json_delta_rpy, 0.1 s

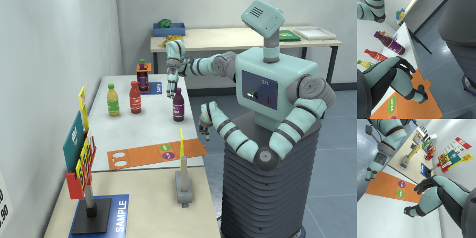R 328 -303 218, 0 1 -100, 80 60 1, 48, tips 13 9 104, 17 70 105, 3 70 105. L 284 -138 45, 0 0 -100, 39 92 0, 24, tips 13 -14 91, 13 -65 91, 5 -37 62. Base. Camera 1177 826 823, -54 -70 -46, -79 62 -2

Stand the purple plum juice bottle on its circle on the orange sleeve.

{"right": {"position": {"x": -15.7, "y": -15.4, "z": 0.3}}}
